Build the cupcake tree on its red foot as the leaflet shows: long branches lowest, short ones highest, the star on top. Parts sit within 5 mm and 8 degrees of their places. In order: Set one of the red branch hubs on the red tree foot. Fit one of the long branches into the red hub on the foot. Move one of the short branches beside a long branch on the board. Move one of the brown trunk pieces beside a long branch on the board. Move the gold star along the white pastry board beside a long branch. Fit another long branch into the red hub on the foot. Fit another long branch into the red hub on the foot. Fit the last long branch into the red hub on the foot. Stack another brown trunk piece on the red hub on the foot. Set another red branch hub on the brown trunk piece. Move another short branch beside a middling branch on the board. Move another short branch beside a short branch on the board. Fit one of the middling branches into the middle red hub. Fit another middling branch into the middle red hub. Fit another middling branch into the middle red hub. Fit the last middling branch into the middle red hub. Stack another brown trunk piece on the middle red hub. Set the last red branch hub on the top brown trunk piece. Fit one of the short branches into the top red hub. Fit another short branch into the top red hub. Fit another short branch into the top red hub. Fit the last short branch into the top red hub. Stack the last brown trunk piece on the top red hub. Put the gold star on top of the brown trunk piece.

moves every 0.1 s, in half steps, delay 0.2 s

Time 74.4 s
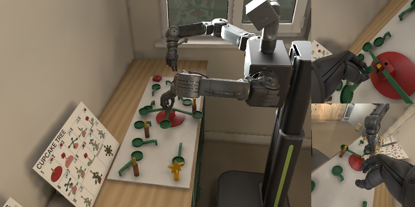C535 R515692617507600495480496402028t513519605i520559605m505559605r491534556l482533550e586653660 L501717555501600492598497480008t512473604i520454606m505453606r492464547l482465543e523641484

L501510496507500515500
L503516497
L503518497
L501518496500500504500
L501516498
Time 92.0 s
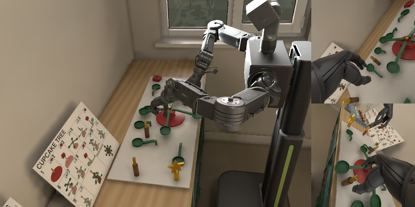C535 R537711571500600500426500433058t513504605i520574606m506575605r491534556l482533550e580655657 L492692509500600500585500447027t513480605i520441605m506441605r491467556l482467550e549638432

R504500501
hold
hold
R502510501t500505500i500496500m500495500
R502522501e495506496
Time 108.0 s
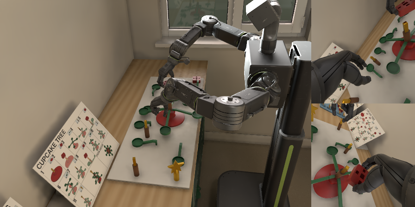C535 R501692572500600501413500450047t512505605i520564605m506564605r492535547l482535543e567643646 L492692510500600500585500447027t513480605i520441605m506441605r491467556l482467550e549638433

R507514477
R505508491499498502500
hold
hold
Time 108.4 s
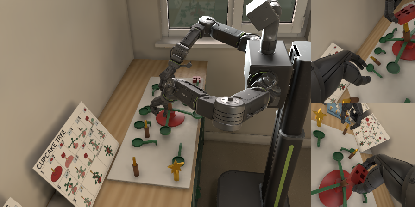C535 R502694564500600500416500446047t512505605i520564605m506564605r492535547l482535543e562643640 L492692510500600500585500447027t513480605i520441605m506441605r491467556l482467550e549638433

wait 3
R501500503
R503500503
R503500503
hold
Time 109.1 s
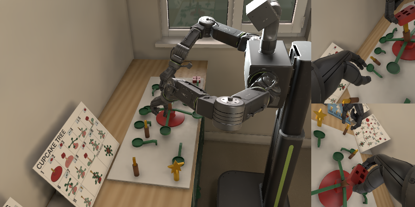C535 R503694564500600500416500446047t512505605i520564605m506564605r492535547l482535543e562643640 L492692510500600500585500447027t513480605i520441605m506441605r491467556l482467550e549638433

hold
R498504499503502499500
R496510499504504500500t500515499i500491499r500501500
R496516499
R498518499
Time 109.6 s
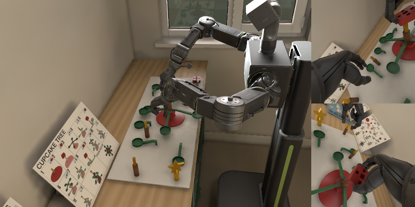C535 R502695564500600501416500446047t512505605i520564605m506564605r492535547l482535543e562643640 L492692510500600500585500447027t513480605i520441605m506441605r491467556l482467550e549638433

R500516500
R502514501
R504512501
R504508501
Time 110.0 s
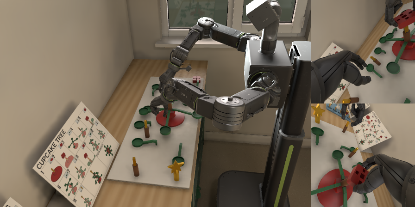C535 R502698564500600502415501447047t511505605i521563606m506565605r492536547l482535543e561644639 L492692510500600500585500447027t513480605i520441605m506441605r491467556l482467550e549638433

hold
hold
Rt502515499m499494498
hold
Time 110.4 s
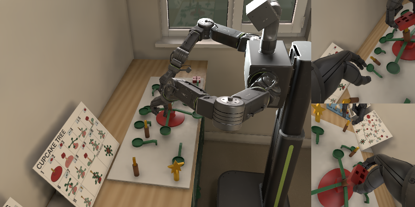C535 R502699564500600502415501447047t511505605i521563606m506565605r492536547l482535543e561645639 L492692510500600500585500447027t513480605i520441605m506441605r491467556l482467550e549638433

hold
R502508501500502500500
R502518501
R504530501498504499500
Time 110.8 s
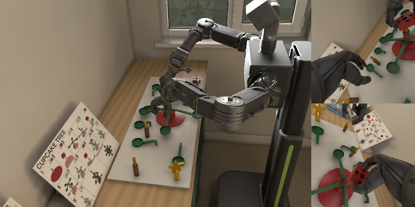C535 R502699564500600502415501447047t512505605i521563606m505564605r492536547l482535543e561645639 L492692510500600500585500447027t513480605i520441605m506441605r491467556l482467550e549638433

R504536501
R504536501498504499500
R502532501
R504524501497502501500
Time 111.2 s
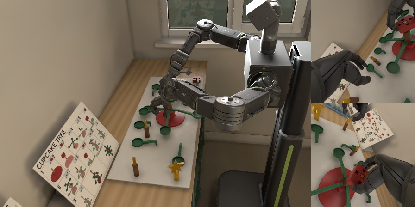C535 R502703564500600501414501449047t512505605i521563606m505564605r492536547l482535543e561647639 L492692510500600500585500447027t513480605i520441605m506441605r491467556l482467550e549638433

R502514501
R504506501
hold
hold
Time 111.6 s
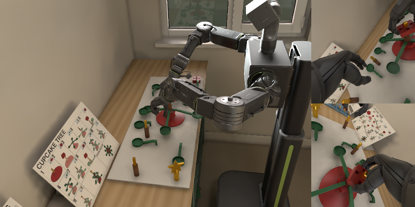C535 R502708564500600500414500450047t512505605i521563606m505564605r492536547l482535543e560650639 L492692510500600500585500447027t513480605i520441605m506441605r491467556l482467550e549638433

hold
Rt501508500i499496499m500497499 L496508518500508500500t500505500i500495500m500496500
R502498501t500499500i500499500m500499500 L486520537500518500500
Ri500501500m500501500 L473534565499536502500i500496500m500496500
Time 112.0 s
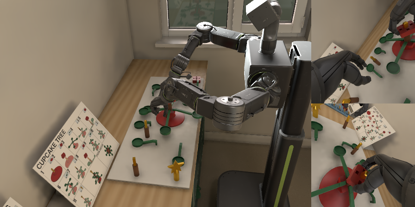C535 R502708564500600500414500450047t512505605i521563606m505564605r492536547l482535543e560650639 L492692510500600500585500447027t513481605i520441605m506441605r491467556l482467550e549638433

Rt500499500i500502500m500502500 L464546585499552502500
Rt500499500i500503500m500503500 L457554597499568502500
Rt500498500i500503500m500503500 L455558603502578501500
R504496501t500492500i500512500m500511500r500498502l500500501 L455562603502586501500
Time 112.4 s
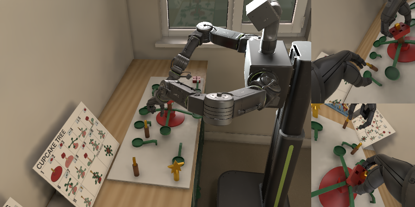C535 R502708564500600500414500450051t512503605i520565606m505566605r492536547l482535543e560650639 L487698520501600499572499430036t513485605i520436605m506436605r491467556l482467550e543638439

R504492501t500489499i500517500m500516501r500498503l501498503 L456564601502588501500
R502478501t500492500r500498505l500498505e501482498 L459570598503586503500e437590617
R502462501t500498500m500508500r500499504l500499503 L464578589504582501500e448594626
R504444501t500502501 L474582574504570501500
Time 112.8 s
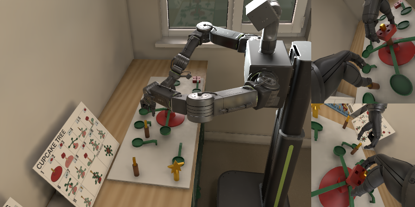C535 R502708564500600500414500450073t512494604i521579606m505579605r492534549l482534545e560650639 L479709536501600498531498405037t513485605i520436605m506436605r491467556l482467550e530647455

R505438508r500500502l501500501 L481580555504556501500
R510448530500504500500i499500500r500500502 L492568533504538501500
R517466556500510500500 L498554516501526503500
R526478589500518500500r500500502l500500501e555492557 L502534507501514503500
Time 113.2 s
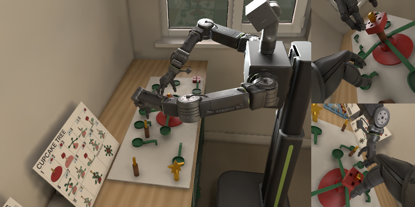C535 R502699565500600500413500450077t512494605i521583606m505583605r492534553l482533548e561646640 L474722548500600499493499400037t513485605i520436605m506436605r491467556l482467550e523661474

R533484617500524500500l500500502e576494571
R536486636501530498500e591498577
R537488645501534498500e598506573
R538488643501536498500e601510566
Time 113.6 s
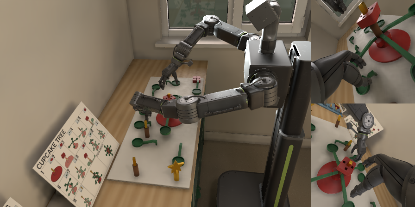C535 R506695580499600500409499459076t512495605i520583606m505583605r492534555l482533549e570644648 L473728550500600500484500401037t513485605i520436605m506436605r491467556l482467550e522667480

R536488636500534500500e600514557
R532488619500528500500e588512544
R528490602501522498500
R522492579503514499500
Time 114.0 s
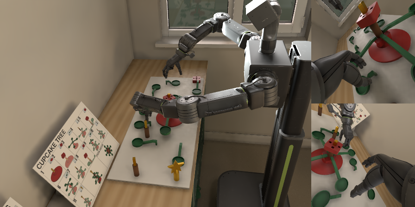C535 R512693605499600499402499479076t512495605i520583606m505583605r492534555l482533550e591646662 L473728550499600500484500401037t513485605i520436605m506436605r491467556l482467550e522667480

R516494555503510499500
R510496531
hold
hold
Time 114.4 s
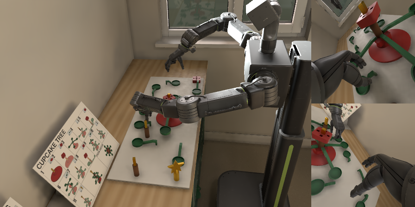C535 R515692616500600500401500486076t512495605i520583606m505583605r492534555l482533550e598647665 L473728550499600500484500401037t513485605i520436605m506436605r491467556l482467550e522667480

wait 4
R501498496 L501498496
hold
R501498496
hold
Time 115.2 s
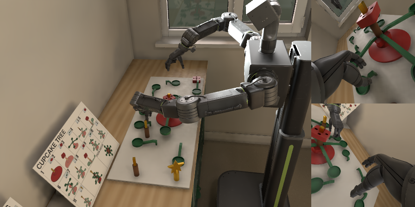C535 R515692617500600500401500487076t512495605i520583606m505583605r492534555l482533550e599647665 L473728550499600500484500401037t513485605i520436605m506436605r491467556l482467550e522667480

hold
L503508497t500493500i500505500m500505500
L503516497
L503526497t500493500i500505500m500505500
L503532499t500494500i500505500m500506500
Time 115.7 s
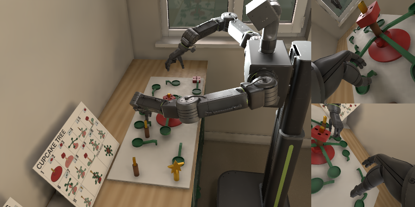C535 R515692617500600500401500487076t512495605i520583606m505583605r492534555l482533550e599647665 L473728550499600500484500401032t513483605i520439605m506438605r491467556l482467550e522667480

L503530499t500495500i500505500m500505500
L503524499t500495500i500505500m500506500
Lt500495500i500506500m500506500
Lt500495500i500506500m500506500
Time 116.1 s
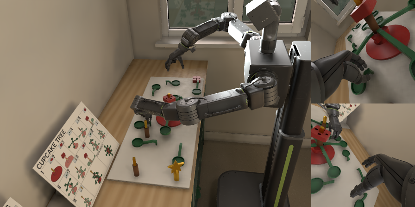C535 R515692617500600500401500487076t512495605i520583606m505583605r492534555l482533550e599647665 L473734550500600500484500401017t513475605i520445605m506446606r491467556l482467550e523671482

Lt500494500i500506500m500506500
Lt500498500i500506500m500501500
Lt500495498i500502499m500503498
Lt501489496i499504498m499505497r500500498l500500498
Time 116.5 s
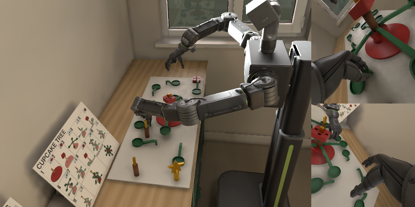C535 R515692617500600500401500487076t512495605i520583606m505583605r492534555l482533550e599647665 L473735550499600500484500401009t513472606i520450606m506450606r491467556l482467550e523671482

Lt501483493i498506496m499508496
Lt502483494i498507497r500500497
Ll501500498
Li499508498r500500498
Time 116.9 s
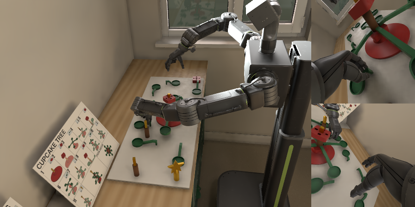C535 R515692617500600500401500487076t512495605i520583606m505583605r492534555l482533550e599647665 L473735550499600500484500401008t513470604i520450605m505450605r492467554l482467548e523671482

L503486499r500500498l501500498
L503462499r500500498l500500498
L501426496
L503388493r500500498l500500498e496440477
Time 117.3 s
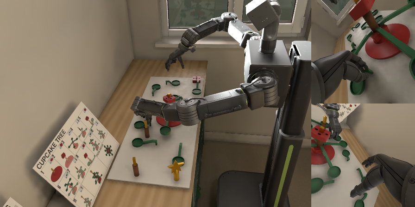C535 R515692617500600500401500487076t512495605i520583606m505583605r492534555l482533550e599647665 L473733550499600500484500401007t513470604i520451606m505450605r492467552l483467546e523670481

L508364473e498424461
L515358444e509420435
L521376405i498508497r500499498l500499499e519434411
L529412368e534454387
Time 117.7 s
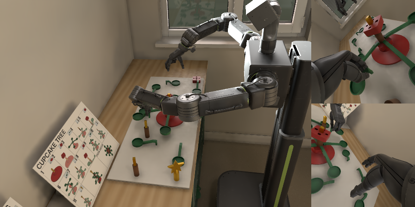C535 R515692617500600500401500487076t512495605i520583606m505583605r492534555l482533550e599647665 L474716548499600500484500401007t513470604i520451606m505450605r492467550l482467544e522662477

L532448341
R501498496 L535476327500502500500
L537502324
L535526327e570518394
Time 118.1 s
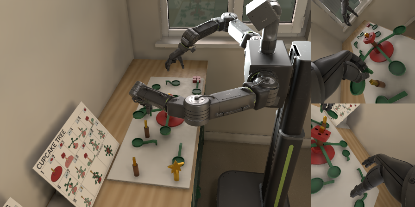C535 R515692617500600500401500487076t512495605i520583606m505583605r492534555l482533550e599647665 L478702526498600500484500401007t513470604i519451606m505451605r492466548l482466544e527653459

L532560347e562526416
L527598378t501485495r500499499l500499499e550534442
L519620415e526542471
L512622451e507544494
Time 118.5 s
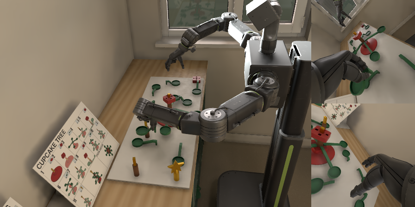C535 R515692617500600500401500487076t512495605i520583606m505583605r492534555l482533550e599647665 L483707499498600500484500401007t513470604i519451606m505451605r492466548l482466544e539655440

L507606477500500500500e495538507
L505582493
L503554497r499499499
hold
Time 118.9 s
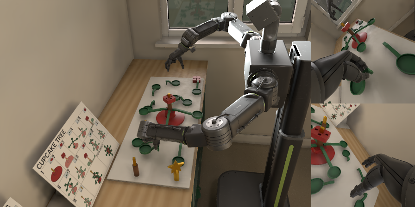C535 R515692617500600500401500487076t512495605i520583606m505583605r492534555l482533550e599647665 L484728491499600501483500401007t513471605i519451605m505451605r492465547l482465543e542663437

hold
hold
hold
hold
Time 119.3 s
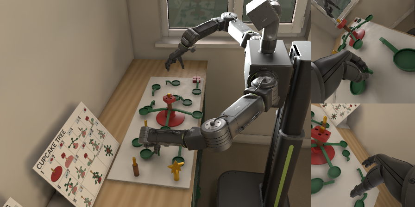C535 R515692617500600500401500487076t512495605i520583606m505583605r492534555l482533550e599647665 L484732491498600501483500401007t513471605i519451605m505451605r491464547l482465543e542665437

hold
L503498503
hold
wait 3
L502504501
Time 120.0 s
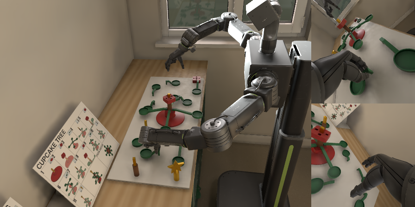C535 R515692617500600500401500487076t512495605i520583606m505583605r492534555l482533550e599647665 L485732491498600501483500401007t513471605i519451605m505451605r491464547l482465543e542665437

L502510501502500501500
L503514499
L503514499
L503510499
L502508501
